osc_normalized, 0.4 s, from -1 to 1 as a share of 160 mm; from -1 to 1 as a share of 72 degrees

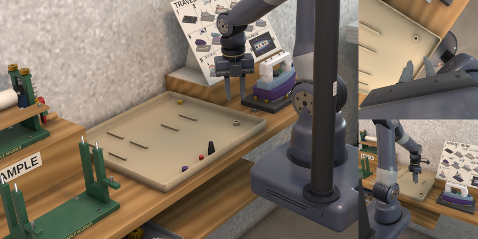R 354 -2 129, 0 -1 -100, -64 -76 1, 30. Base. Camera -758 1189 850, 68 -59 -44, -68 -73 -8

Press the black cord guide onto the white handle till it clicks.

[-0.140, 0.554, -0.153, 0.002, 0.000, 0.200, 0.45, 0.000, 0.000, 0.000]
